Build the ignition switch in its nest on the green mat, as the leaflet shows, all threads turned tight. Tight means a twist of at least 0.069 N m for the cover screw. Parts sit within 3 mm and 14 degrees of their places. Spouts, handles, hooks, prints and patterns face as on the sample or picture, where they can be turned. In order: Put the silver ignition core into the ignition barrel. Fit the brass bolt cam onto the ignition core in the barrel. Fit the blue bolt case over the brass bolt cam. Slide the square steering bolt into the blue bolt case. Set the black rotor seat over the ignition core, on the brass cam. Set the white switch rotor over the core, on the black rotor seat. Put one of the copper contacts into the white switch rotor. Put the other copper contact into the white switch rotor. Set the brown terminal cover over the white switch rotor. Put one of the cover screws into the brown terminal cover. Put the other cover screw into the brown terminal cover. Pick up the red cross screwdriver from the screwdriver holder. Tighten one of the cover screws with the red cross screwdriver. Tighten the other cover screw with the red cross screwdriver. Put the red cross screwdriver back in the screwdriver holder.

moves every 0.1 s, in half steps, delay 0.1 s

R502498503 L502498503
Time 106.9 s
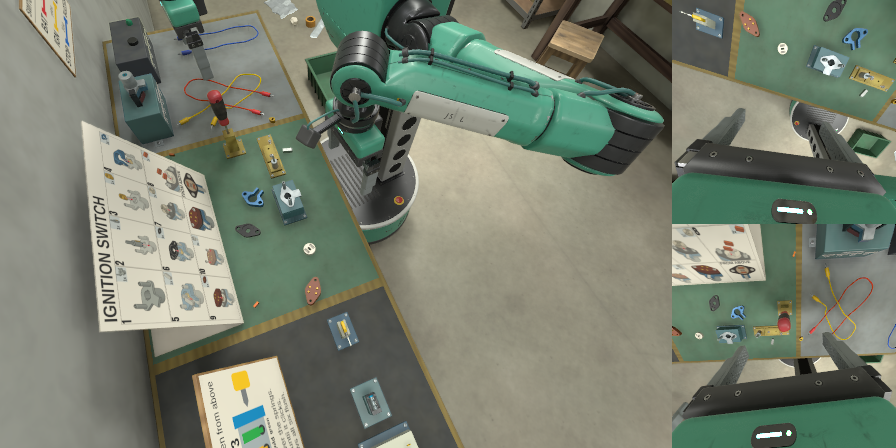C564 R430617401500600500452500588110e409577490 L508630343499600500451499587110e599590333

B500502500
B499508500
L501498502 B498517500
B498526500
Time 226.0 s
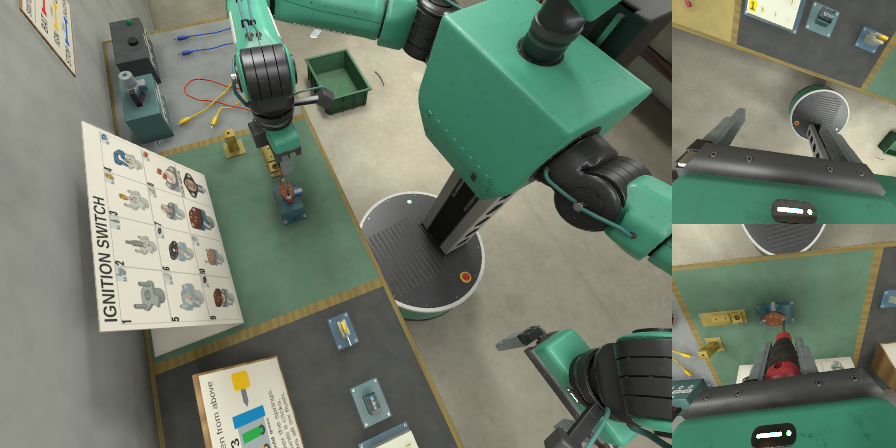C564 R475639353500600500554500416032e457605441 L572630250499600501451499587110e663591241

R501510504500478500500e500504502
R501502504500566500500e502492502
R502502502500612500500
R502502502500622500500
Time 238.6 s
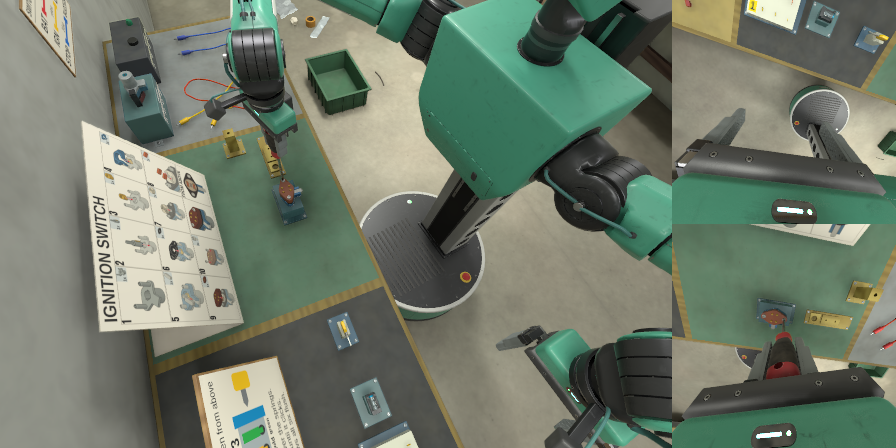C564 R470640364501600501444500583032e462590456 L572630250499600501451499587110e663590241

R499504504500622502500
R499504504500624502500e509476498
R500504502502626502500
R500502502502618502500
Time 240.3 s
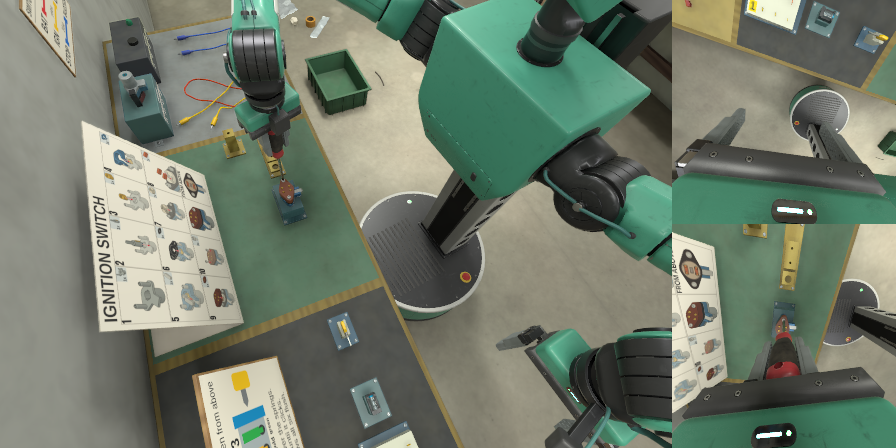C564 R471640364501600501582499558032e465583456 L572630250499600501451499587110e663591241

R499502504500522500500
hold
R502502502
hold
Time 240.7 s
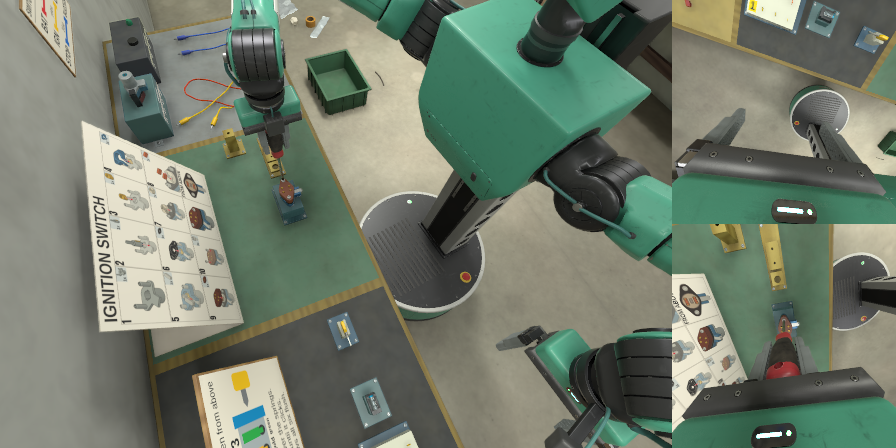C564 R470640364501600500593499537032e465582456 L572630250499600501451499587110e663591241

R502502502500502500500
hold
R501494504500502500500
R501486504500492500500
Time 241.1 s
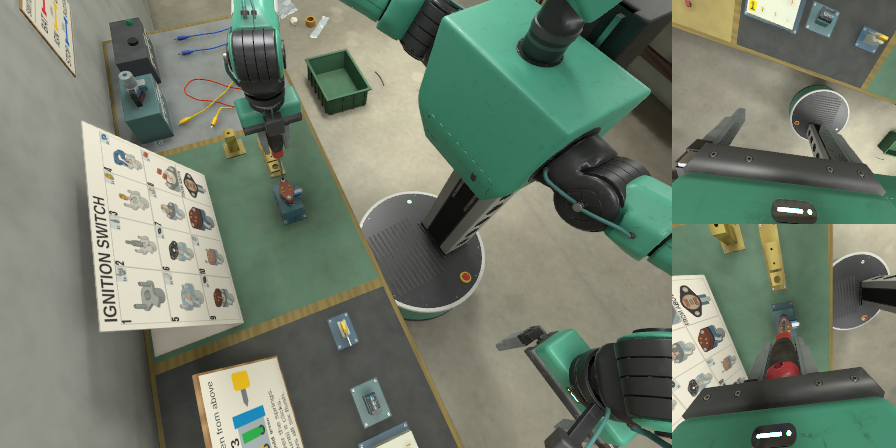C564 R471640364501600500593499536032e465582456 L572630250499600501451499587110e663591241

R502486502500450500500e498500498
R502492502500406500500e495510497
R502498502500384500500e490522498
R500498502498378500500
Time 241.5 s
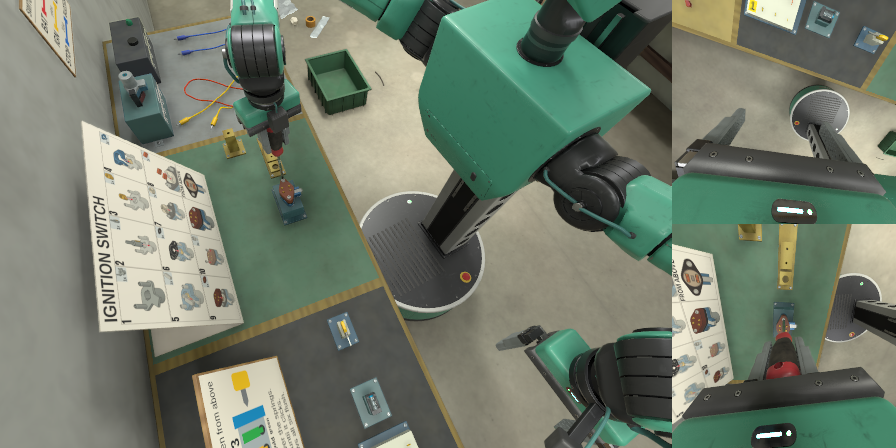C564 R471638364501600501576499565032e465583456 L572630250499600501451499587110e663591241

R500498502498378500500
R502498502500378500500e491524496
R502498502500378500500
R502496500500378500500e493518494
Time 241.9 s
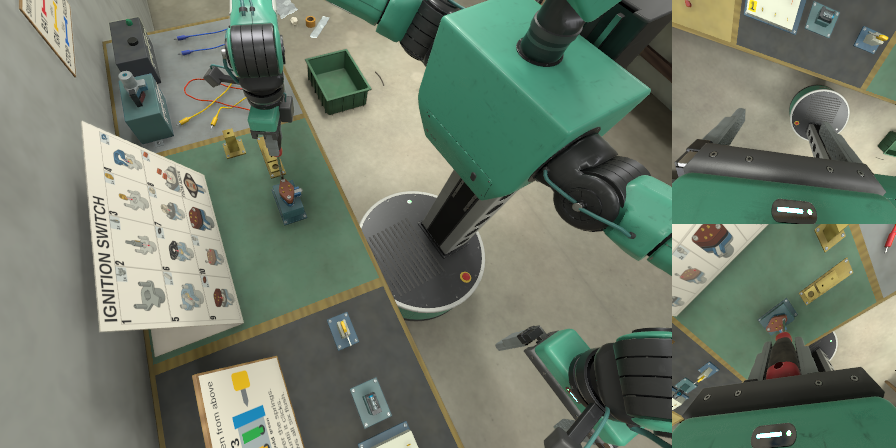C564 R470639364501600500497500600032e463589456 L571630250499600501451499587110e663591241

R502498502500378500500
R502498502500378500500e493520494
R502498502500378500500
R502496502500376500500e495516497
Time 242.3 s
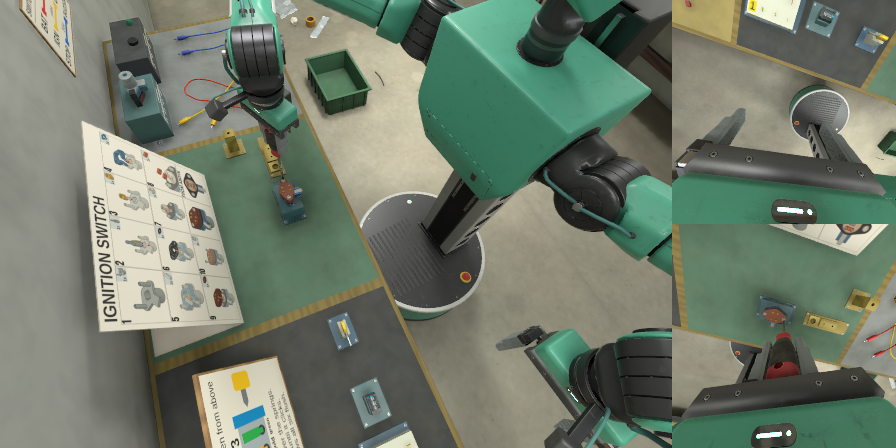C564 R470639364501600501420500560032e461593456 L572630250499600501451499587110e663591241

R502498502500378500500
R502498502500378500500
R502498502498378500500e495520497
R502498502498378500500
